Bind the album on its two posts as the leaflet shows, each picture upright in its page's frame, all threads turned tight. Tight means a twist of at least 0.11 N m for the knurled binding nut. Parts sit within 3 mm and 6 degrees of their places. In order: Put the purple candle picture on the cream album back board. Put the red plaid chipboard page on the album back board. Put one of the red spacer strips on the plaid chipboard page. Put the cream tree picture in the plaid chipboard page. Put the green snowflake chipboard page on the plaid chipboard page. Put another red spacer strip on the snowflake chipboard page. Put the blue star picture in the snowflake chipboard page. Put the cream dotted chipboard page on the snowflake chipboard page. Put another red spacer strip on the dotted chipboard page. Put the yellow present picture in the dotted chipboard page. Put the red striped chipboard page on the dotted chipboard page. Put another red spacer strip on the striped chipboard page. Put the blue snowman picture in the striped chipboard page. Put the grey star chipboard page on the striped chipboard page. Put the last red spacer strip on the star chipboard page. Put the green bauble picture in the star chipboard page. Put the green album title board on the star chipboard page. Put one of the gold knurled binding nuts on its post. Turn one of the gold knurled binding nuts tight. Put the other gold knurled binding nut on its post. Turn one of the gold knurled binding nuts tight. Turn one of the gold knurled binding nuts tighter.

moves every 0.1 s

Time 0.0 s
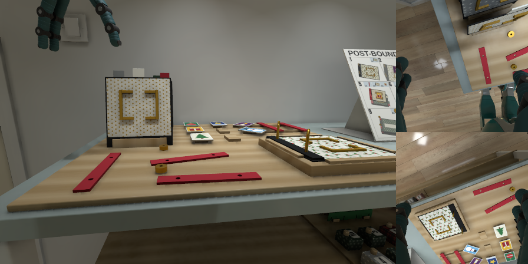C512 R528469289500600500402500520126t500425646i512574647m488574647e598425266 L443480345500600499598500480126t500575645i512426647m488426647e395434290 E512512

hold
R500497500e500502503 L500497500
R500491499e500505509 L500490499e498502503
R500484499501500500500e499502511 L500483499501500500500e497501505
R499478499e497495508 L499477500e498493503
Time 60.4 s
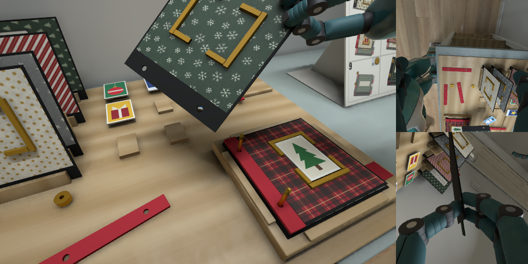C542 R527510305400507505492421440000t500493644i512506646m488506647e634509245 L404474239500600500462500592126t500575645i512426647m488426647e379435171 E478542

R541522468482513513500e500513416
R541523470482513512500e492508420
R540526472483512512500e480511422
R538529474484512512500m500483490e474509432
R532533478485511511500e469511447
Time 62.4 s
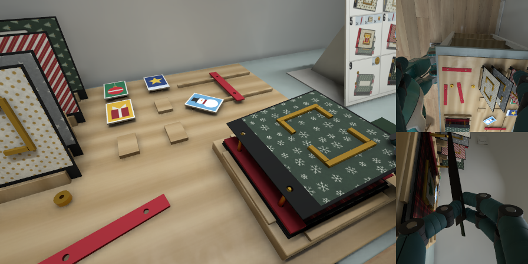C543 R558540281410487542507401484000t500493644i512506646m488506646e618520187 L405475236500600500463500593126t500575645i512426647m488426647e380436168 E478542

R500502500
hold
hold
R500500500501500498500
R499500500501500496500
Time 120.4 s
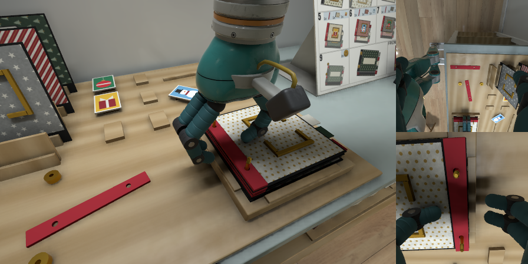C542 R511548295500600501408500460052t500467633i512535636m488535636e584478309 L404473238500600500462500593126t500575645i512426647m488426647e380434170 E478542

Rt500494502
R501502500t500494502
R501497500
R501489501
R497481507t500498501
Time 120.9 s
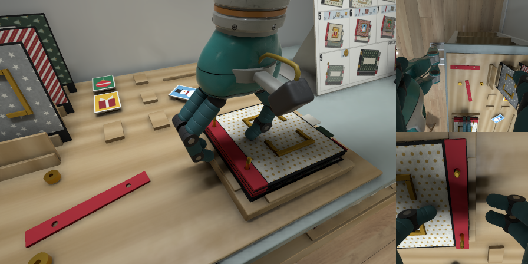C542 R511546295500600500408500460059t500460635i512536636m488536637e584476309 L404473238500600500462500593126t500575645i512426647m488426647e380434170 E478542

R490478515t500501501
R481484524500501500500t500502500
R472493533t500502500
R466500536500501500500
R462503533500501500500
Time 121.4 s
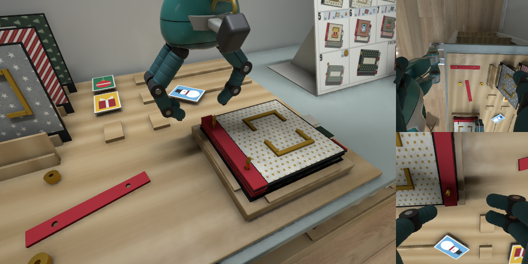C542 R499539309500600500408500461057t500462636i512536636m488536637e574473312 L404473238500600500462500593126t500575645i512426647m488426647e380434170 E478542

R458503529
R456504525
R454505521501501500500
R453506517
R455509514
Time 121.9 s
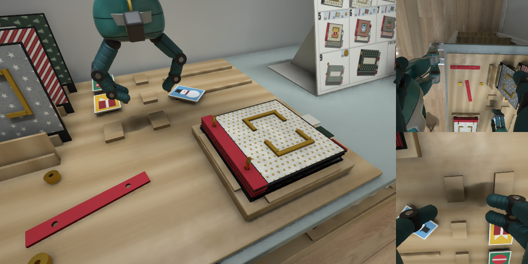C542 R475541322500600499407500462057t500462636i512536636m488536637e549476310 L404473238500600500462500593126t500575645i512426647m488426647e380434170 E478542

R461513511
R472516508501501501500
R485517504
R494513502
R498506501
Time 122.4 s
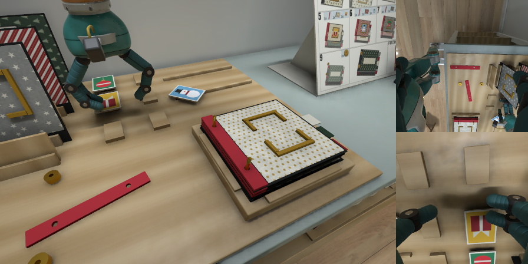C542 R462549325500600500407500463057t500462636i512536636m488536637e534480305 L404473238500600500462500593126t500575645i512426647m488426647e380434170 E478542

hold
hold
hold
B504500502
B515501507
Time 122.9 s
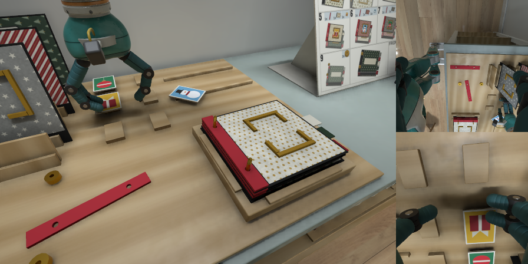C542 R462549326499600500407500463057t500462636i512536636m488536637e534480306 L404473238500600500462500592126t500575645i512426647m488426647e379434170 E478542

B527502512
B530502513
B521501509
hold
hold
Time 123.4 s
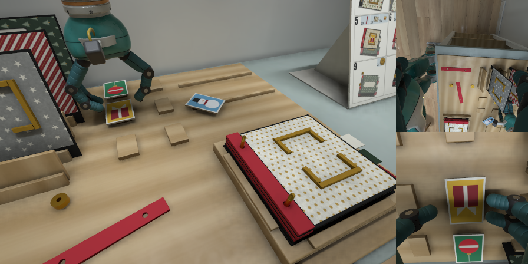C543 R461549325500600500407500464057t500462636i512536636m488536637e532480304 L402473237500600500462500593126t500575645i512426647m488426647e377434169 E478542

hold
hold
hold
hold
hold
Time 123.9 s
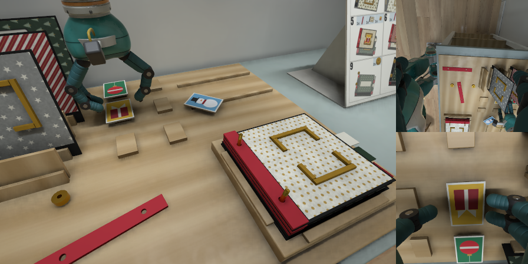C543 R461549326500600500407500463057t500462636i512536636m488536637e532480306 L403473238500600500462500592126t500575645i512426647m488426647e379434170 E478542

hold
hold
hold
R499505499
R498510497499500500500
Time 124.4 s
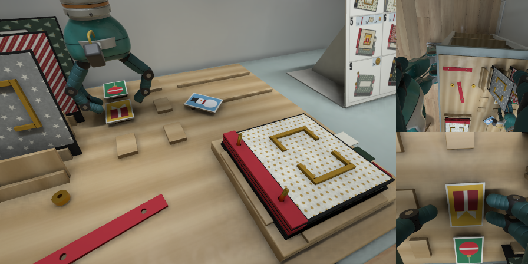C543 R460551325500600500407500463057t500462636i512536636m488536637e532481306 L403473238500600500462500592126t500575645i512426647m488426647e378434170 E478542

R498513497
R498512499
R499510500
R499508500
R500504500
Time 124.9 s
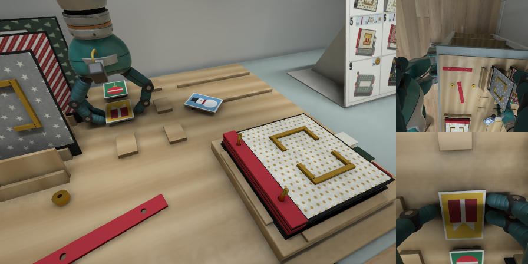C542 R459556325500600499407499463057t500462636i512536636m488536637e530484304 L403473238500600500462500592126t500575645i512426647m488426647e378434170 E478542

hold
hold
R500500500t500505495i500495494m500495494
Rt500505494
Rt500504495
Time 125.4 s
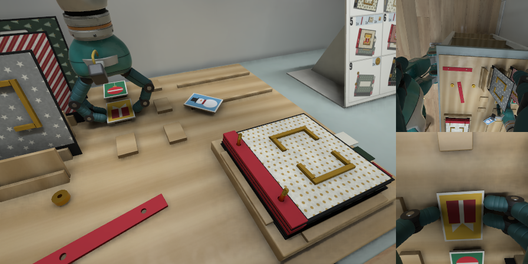C542 R459556325500600499407499463047t500467630i512531631m488531631e530484304 L403473238500600500462500592126t500575645i512426647m488426647e378434170 E478542

Ri500496499m500496499
Ri500495500m500495500
Rt500502500i500495500m500495500
Rt500499503i500500499m500500499
Rt500502502i500499499m500499499
R502497501t500503501
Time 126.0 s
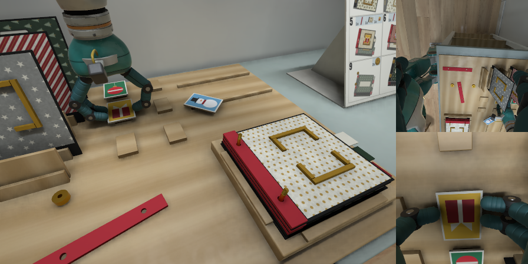C542 R459556325500600499407499463045t500466631i512528630m488528630e530484304 L403473238500600500462500592126t500575645i512426647m488426647e378434170 E478542

R506489502t500504499i500498500m500498500
R510481502t500504498i500497500m500497500
R514477501m500497499
R521477497t500504498
R529478493
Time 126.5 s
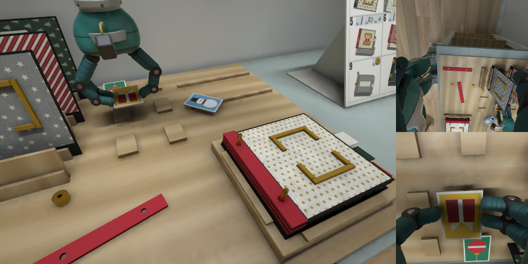C542 R466546325499600500407499463044t500467631i512529631m488529631e539479309 L403473238500600500462500592126t500575645i512426647m488426647e378434170 E478542

R537483487t500504498
R544490481e547492509
R548494477
R549495475
R549496474
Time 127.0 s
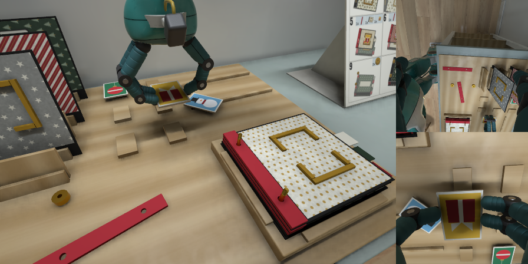C542 R490540315499600500407499463044t500467631i512529631m488529631e565476313 L403473238500600500462500592126t500575645i512426647m488426647e378434170 E478542

R549496475499499499500
R549496475
R549496475
R549497475
R549498475
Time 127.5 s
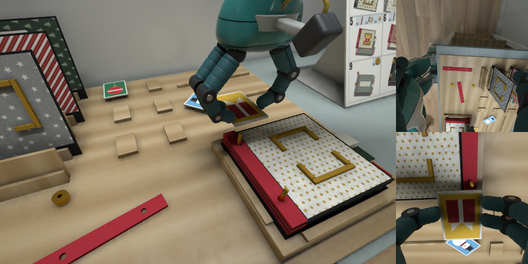C542 R517538301500600500408500462044t500467631i512529631m488529631e591472307 L403473238500600500462500592126t500575645i512426647m488426647e378434170 E478542

R547501476
R543504479
R533508483
R521511489
R511510495
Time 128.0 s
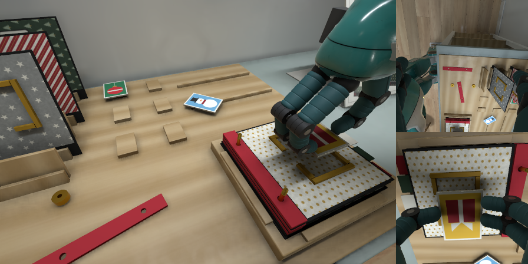C542 R537541291500600500408500462044t500467631i512529631m488529631e610468298 L403473238500600500462500592126t500575645i512426647m488426647e378434170 E478542

hold
hold
hold
R500505499500500499500e497500502
R501510498499501498500
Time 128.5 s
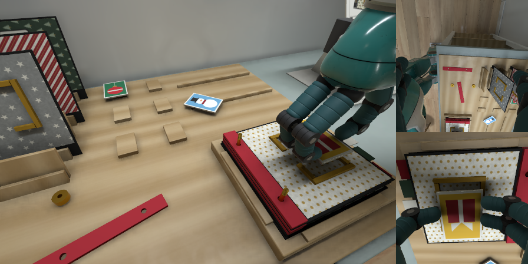C542 R538543291501600499408500462044t500467631i512529631m488529631e610468297 L403473238500600500462500592126t500575645i512426647m488426647e378434170 E478542

R501511499
R500509499499500499500
R500507500
R500506500
hold
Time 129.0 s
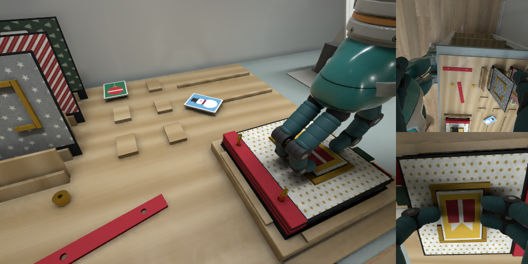C542 R539548292502600498407501463044t500467631i512529631m488529631e610471299 L403473240500600500462500592126t500575645i512426647m488426647e379434172 E478542

R500501500
Rt500505498m500497500
hold
Rt500504498m500498500
Rt500502499i500498500m500499500
R500500500t500500501i500501500m500500499
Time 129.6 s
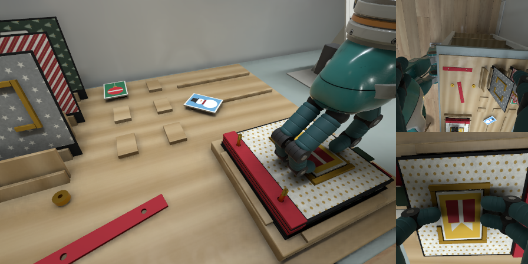C542 R539548292502600498407501463045t500467630i512529631m488529631e610471299 L403473240500600500462500592126t500575645i512426647m488426647e379434172 E478542

R500494500t500499502i500502500m500502500
R500486500t500497505i500503500m500504500
R500482501t500495506i500507505m500507505
R500483500t500498502
R500488500t500499500
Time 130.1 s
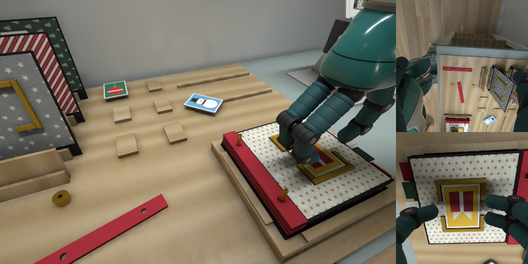C542 R539541292502600498407501463055t500463636i512535635m488535635e611467299 L403473240500600500462500592126t500575645i512426647m488426647e379434172 E478542

hold
hold
hold
hold
Rt500498502i500502502m500502502
Rt500488508i500511508m500511508
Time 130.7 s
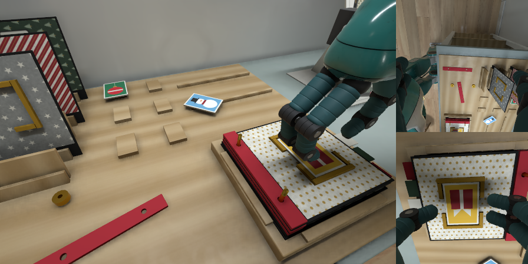C542 R539540292502600498407501463059t500461637i512538637m488538637e611466299 L403473240500600500462500592126t500575645i512426647m488426647e379434172 E478542

Rt500475511i500525511m500525511
Rt500472508i500530508m500530508
Rt500477503i500525503m500525503
hold
Rt500493499
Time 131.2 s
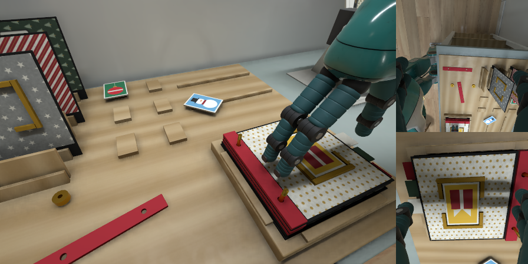C542 R539540292502600498407501463126t500428646i512574647m488574647e611466299 L403473240500600500462500592126t500575645i512426647m488426647e379434172 E478542

hold
Rt500499500i500499500m500499500
R499493501t500512500i500490500m500491500
R498483503501498501500t500512500i500488500m500488500
R492472508502493503500t500510499i500490499m500489499
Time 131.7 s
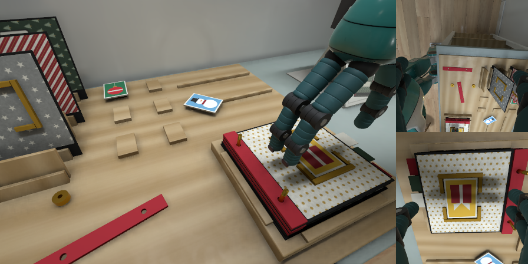C542 R538535293501600499408501460110t500436646i512563647m488563647e611464299 L403473240500600500462500592126t500575645i512426647m488426647e379434172 E478542

R485464513503489505500t500507499i500490499m500490499
R474465518504485508500t500506500i500490500m500489500
R464472521504482510500t500506500i500489500m500488500
R457481523503480512500t500506500i500488500m500488500
R454488524503479513500t500507500i500489500m500488500
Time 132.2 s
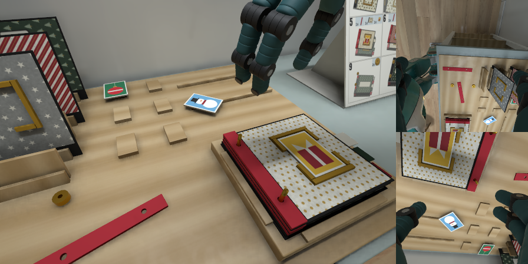C542 R520520304483598503427489433084t500446646i512547647m488546647e606460302 L403473240500600500462500592126t500575645i512426647m488426647e379434172 E478542

R453491525503479513500t500507500i500488500m500488500
R453492525504479513500t500508500i500488500m500488500
R453492524504479514500t500508500i500488500m500488500e477509512
R453492524503479514500t500509500i500488500m500488500
R452492525503479513500t500509500i500488500m500488500
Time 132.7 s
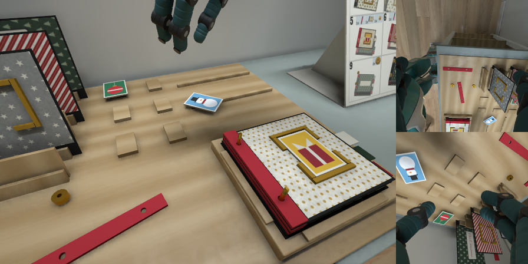C542 R493515315459591496463479410054t500458646i512530647m488529647e592465308 L403473238500600500462500592126t500575645i512426647m488426647e378434170 E478542

R452491525504480513500t500511500i500487500m500488500 L500499500
R452493524504480514500t500512500i500487500m500488500
R452493524504479514500t500512500i500494500m500495500
R452495523503479513500t500513500i500495500m500495500
R451496522503480513500t500513500
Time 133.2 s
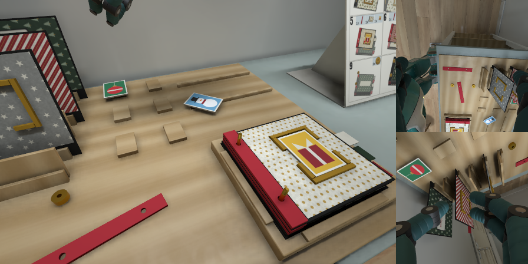C542 R466511328442579480506480402023t500476646i512517647m488517647e571474312 L403472238500600500462500592126t500575645i512426647m488426647e378434170 E478542

R452499518503481512500t500503499i500496499m500496499
R455502513503484510500t500504498i500494498m500494498
R464505506502488508500t500503499i500499499m500499499
R475507501501493505500t500506499i500498499m500498499
R486506499500497502500t500507498i500497499m500498499
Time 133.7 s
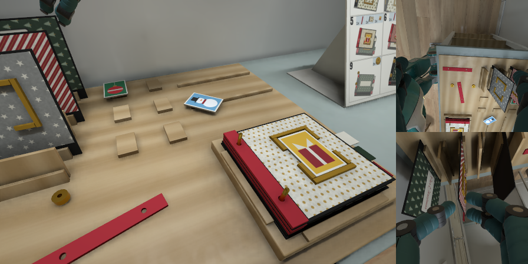C542 R446512331437571468531485406011t500484644i512513645m488512645e547479311 L403473238500600500462500592126t500575645i512426647m488426647e378434170 E478542

hold
R499500500501500500500t500497501i500503501m500503501
Rt500497503m500504502
R500500500500500500500t500497502
R497504499
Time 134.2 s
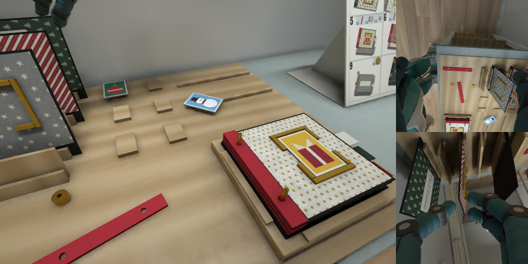C542 R445513331437571468532485406014t500484645i512514646m488515647e545479310 L403473238500600500462500592126t500575645i512426647m488426647e378434170 E478542

R491510496499500500500
R487514494
R486515494e487502495
R488513495e488501495
R489511495e490503496
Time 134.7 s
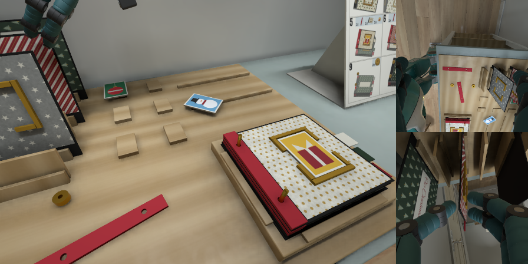C542 R439520330437571467532484406014t500484645i512515646m488515647e540481310 L403473239500600500462500592126t500575645i512426647m488426647e379434172 E478542

R493510496
R497504499500500500500
hold
hold
Rt500501500m500499500
Rt500505500i500496500m500495500
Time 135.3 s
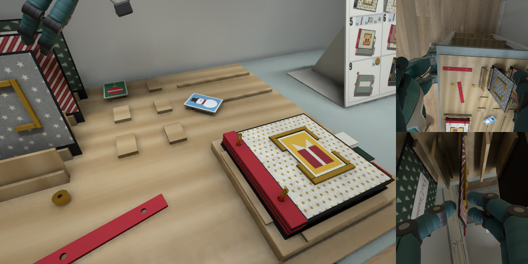C542 R437521328437571467532484406014t500484645i512515646m488515647e537482307 L403473238500600500462500592126t500575645i512426647m488426647e378434170 E478542

hold
Rt500505500i500496500m500495500
Rt500505500i500496500m500495500
Rt500505500i500496500m500495500
Rt500505500i500496500m500495500
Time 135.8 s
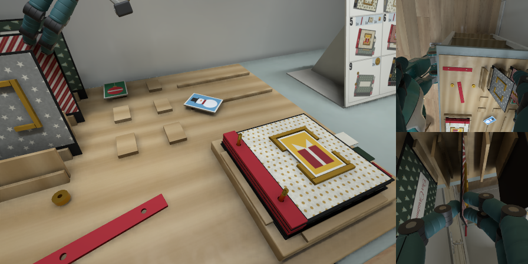C542 R437521328437571467532484406000t500491646i512509646m488508647e538482307 L403473238500600500462500592126t500575645i512426647m488426647e378434170 E478542

R502494501t500499500i500496500m500499499
R505486504t500505498i500497499m500495498
R516483509t500513493i500492496m500489495
R533486512t500521489i500488494m500484493
R546492514t500522488i500486493m500483492
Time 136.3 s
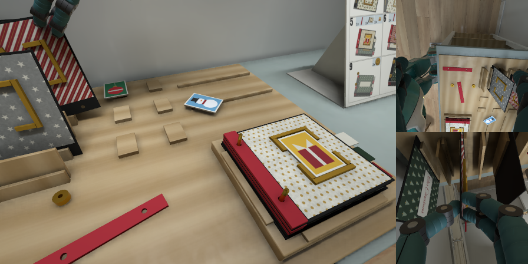C542 R445516331437571467532484406000t500492645i512506646m488507647e544480310 L403473238500600500462500592126t500575645i512426647m488426647e379434170 E478542

R552496515
R553495515e543498504
R552490515e540493503
R550483513498500500500e539493501
R549480509496502501500e540495498
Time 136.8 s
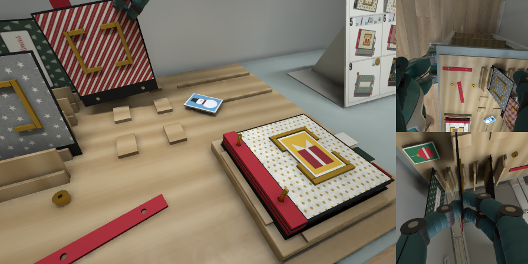C542 R474511341437570467531484406000t500493645i512507646m488506647e568479313 L403473240500600500462500592126t500575645i512426647m488426647e379434172 E478542

R548478500493506504500e548498493
R548477488490509507500
R544485474487511508500
R537492463484513509500
R532498457482514511500e563510463
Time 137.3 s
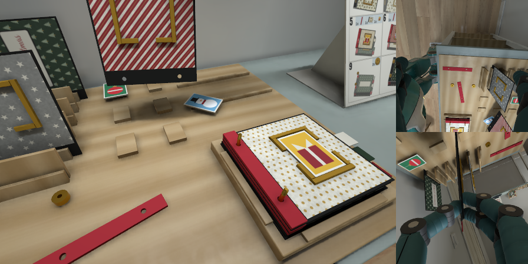C542 R497501330424555467517468407000t500493645i512507646m488506647e599482302 L403473238500600500462500592126t500575645i512426647m488426647e378434170 E478542

R530501454482515511500e561506457
R529503456482515511500e555503454
R529506459483514511500e549500452
R528506464484513510500e542495452
R527508468485512509500e533498454
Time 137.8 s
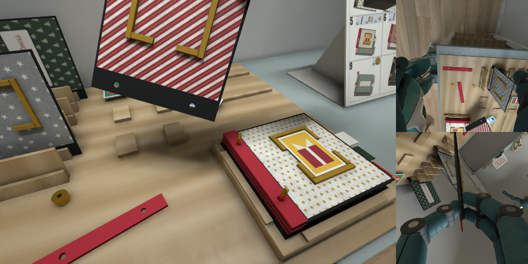C542 R513502308407530477501441419000t500493645i512507646m488507647e628481278 L403473238500600500462500592126t500575645i512426647m488426647e378434170 E478542

R526509471485512509500e528502453
R526512474485512509500e524512450
R527512476486512509500e519526442
R530515476484513510500e513537431
R533516477483514511500e505541421
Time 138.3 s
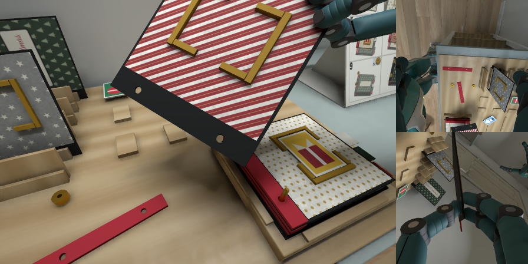C543 R527507294401509495495421439000t500493645i512507646m488507647e640490247 L403473238500600500462500592126t500575645i512426647m488426647e378434170 E478542

R535520479483515511500e496541417
R535521482483515510500e485536416
R535525485482515510500e475532423
R535529488482515510500e466530430
R530530490484514510500e463526442
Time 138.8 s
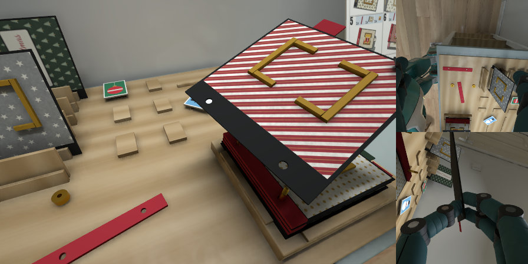C543 R547519286403493524499405469000t500494645i512507646m488507647e631509204 L403473238500600500462500592126t500575645i512426647m488426647e378433170 E478542

R525534491485513509500e465520458
R517532494489509507500
R508525497494505504500
R502515499497502502500
hold
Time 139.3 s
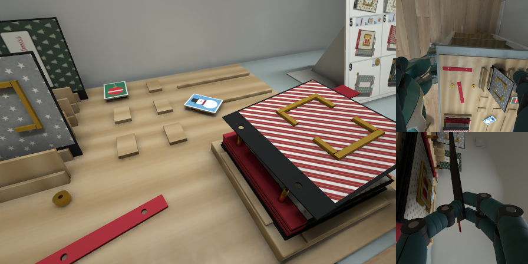C542 R556534285409488540507401486000t500494645i512507646m488507647e619516192 L403473240500600500462500592126t500575645i512426647m488426647e379434172 E478542

R500501500
R500500500500500499500
hold
hold
R500501500500501500500t500519489i500485492m500483491
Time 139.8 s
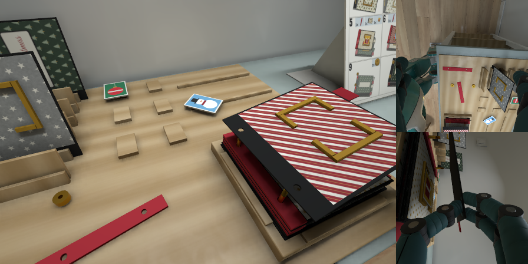C542 R556534285409489540506401486000t500494645i512507646m488507647e619516192 L403473240500600500462500592126t500575645i512426647m488426647e379434172 E478542

R500502500500503499500
R501503500500504499500
R501503500500505499500
R501503500
R500501500
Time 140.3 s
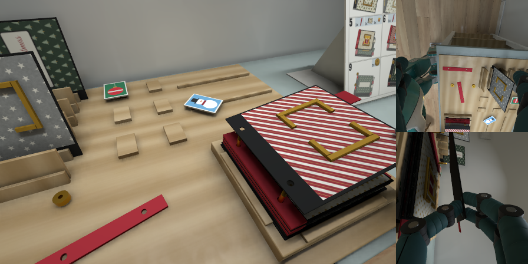C542 R556536286412491546503401486000t500494645i512507646m488507647e617516189 L403473240500600500462500592126t500575645i512426647m488426647e379434172 E478542

hold
hold
hold
R499502499500500499500
R499505499501501499500
R500505500501501498500
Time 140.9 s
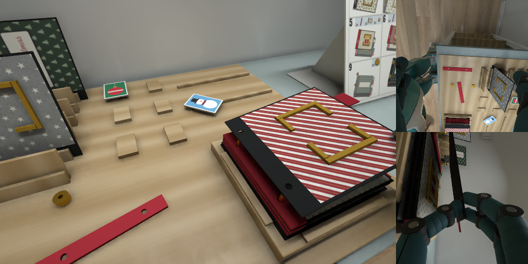C542 R556537285412491546502401485000t500494645i512507646m488507647e616516188 L403473240500600500462500592126t500575645i512426647m488426647e379434172 E478542

R500504500501500498500
hold
hold
hold
R499499500501500498500
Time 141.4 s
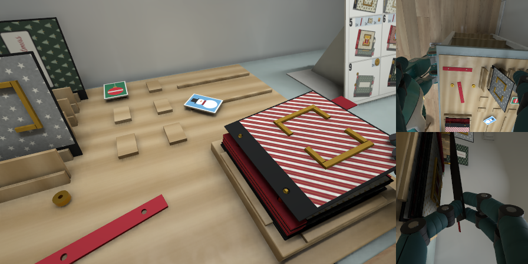C542 R556538285412492546501401485000t500494645i512507646m488506647e616517188 L403473240500600500462500592126t500575645i512426647m488426647e379434172 E478542

R499499500502500496500
R499500500502500495500
R499500500502500495500
R499499499502500496500
R500499499502500496500
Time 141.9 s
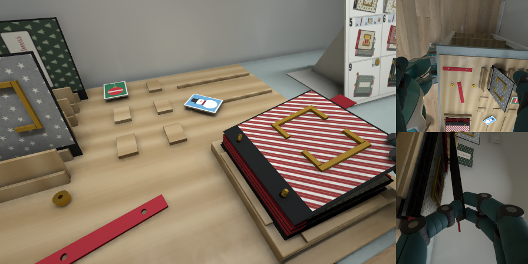C542 R555538285411498546493402481000t500494645i512507646m488506647e618515188 L403473240500600500462500592126t500575645i512426647m488426647e379434172 E478542

Re504496501
hold
hold
hold
Rt500517491
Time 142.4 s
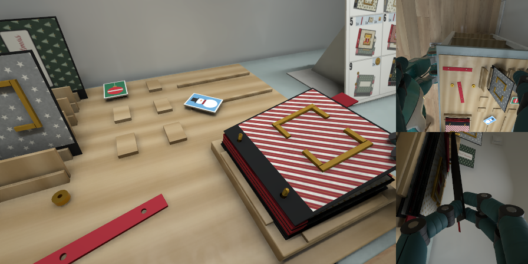C543 R555537284411499546491402480000t500494645i512507646m488506647e618514187 L403473238500600500462500592126t500575645i512426647m488426647e378434170 E478542

R500501501499501497500t500509496i500493497m500492497
R500501501498501493500t500499500i500501500m500501500
R501502501496500490500t500498500i500501500m500502500
R501503501494500488500t500498500i500502500m500503500
R501503501494500486500t500497500i500503500m500504500
